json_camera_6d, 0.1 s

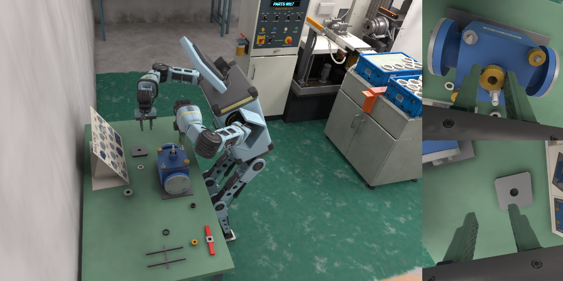R -365 -70 1861, -7 78 63, -96 12 -25, 38. L -154 -4 1732, -8 78 63, 30 62 -73, 28. Base. Camera 1357, 8 -77 -63
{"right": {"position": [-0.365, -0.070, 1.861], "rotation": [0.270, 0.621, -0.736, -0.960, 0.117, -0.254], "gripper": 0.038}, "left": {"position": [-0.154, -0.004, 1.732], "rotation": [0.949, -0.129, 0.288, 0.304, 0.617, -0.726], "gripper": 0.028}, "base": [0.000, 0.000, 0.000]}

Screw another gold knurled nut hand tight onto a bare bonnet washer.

{"right": {"position": [-0.365, -0.069, 1.861], "rotation": [0.269, 0.621, -0.736, -0.960, 0.116, -0.253], "gripper": 0.038}, "left": {"position": [-0.154, -0.021, 1.768], "rotation": [0.887, -0.237, 0.397, 0.456, 0.592, -0.664], "gripper": 0.000}, "base": [0.000, 0.000, 0.000]}
